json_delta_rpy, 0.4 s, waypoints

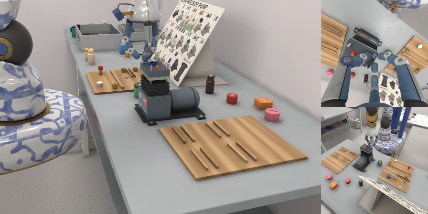R 395 51 167, 0 -1 -100, -2 100 -1, 20, tips 0 -18 147, 15 9 146, -16 9 147. Base. Camera 167 -825 406, 28 87 -40, 96 -29 3

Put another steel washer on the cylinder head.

{"arm": {"position": {"x": 10.2, "y": 18.4, "z": 16.1}, "rotation": {"roll": 0.0, "pitch": -0.1, "yaw": 4.5}, "thumb": {"thumb_x": 0.0, "thumb_y": 0.6, "thumb_z": -0.3}, "index": {"index_x": 0.4, "index_y": -0.2, "index_z": 0.4}, "middle": {"middle_x": 0.3, "middle_y": -0.3, "middle_z": 0.3}}}
